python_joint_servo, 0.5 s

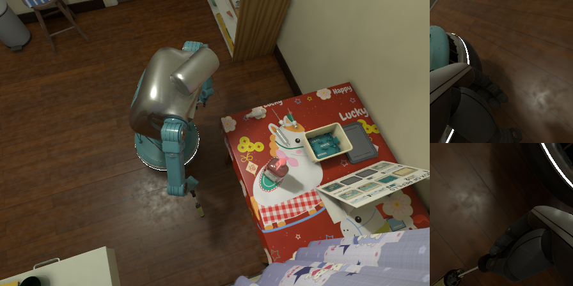R joints 36 45 -90 70 32 -22 -67, 259 -355 199, 33 -39 -86, -52 68 -51, 5, tips 16 36 124, 21 55 126, 5 56 125. L joints 28 46 -78 82 48 -46 -123, 194 302 230, 24 5 -97, 94 22 24, 42, tips 15 -18 124, 21 -75 125, 4 -75 125. Torso joints 19. Base. Camera 419 -721 2061, -3 38 -93, 99 16 3
right.servo_j([0.635, 0.787, -1.579, 1.226, 0.563, -0.391, -1.168])
right.gripper.move(0.005)
right.move_thumb(0.016, 0.036, 0.124)
right.move_index(0.021, 0.055, 0.126)
right.move_middle(0.005, 0.056, 0.125)
left.servo_j([0.482, 0.799, -1.356, 1.428, 0.842, -0.797, -2.141])
left.gripper.move(0.042)
left.move_thumb(0.015, -0.018, 0.124)
left.move_index(0.021, -0.075, 0.125)
left.move_middle(0.004, -0.075, 0.125)
torso.move(0.019)
base.move(0.000, 0.000, 0.000)

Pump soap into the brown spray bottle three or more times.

right.servo_j([0.634, 0.786, -1.578, 1.226, 0.562, -0.394, -1.166])
right.gripper.move(0.000)
right.move_thumb(0.017, 0.050, 0.120)
right.move_index(0.020, 0.046, 0.122)
right.move_middle(0.004, 0.050, 0.122)
left.gripper.move(0.043)
